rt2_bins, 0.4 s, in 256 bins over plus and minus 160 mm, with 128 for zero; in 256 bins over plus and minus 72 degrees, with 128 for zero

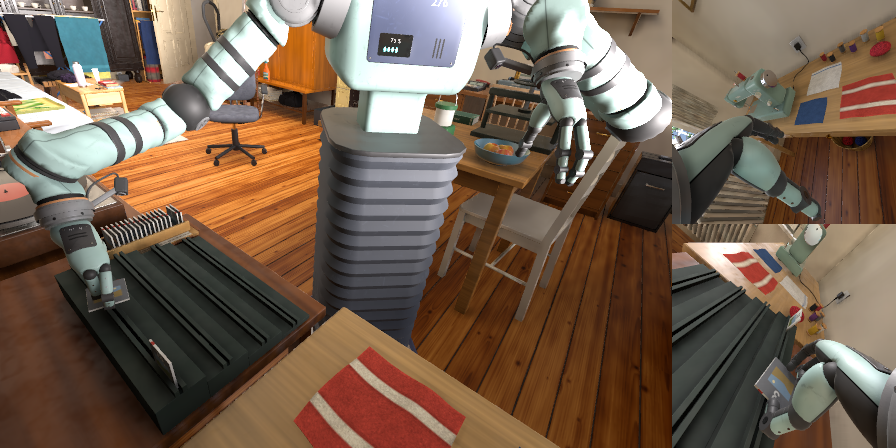R 404 -518 842, -1 0 -100, 86 51 0, 28, tips 14 12 91, 13 68 92, 5 38 53. L 389 113 1060, 0 0 -100, -100 0 0, 81, tips 13 10 103, 18 -89 104, 3 -90 105. Base. Camera 807 -256 1217, -84 15 -52, 13 99 7

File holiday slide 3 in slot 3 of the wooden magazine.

0 128 128 115 127 128 127 214 128 128 128 128 128 128 128 128 127 128 128 128 128 128 128 0 128 128 128 128 128 128 128 128 128 128 128 128
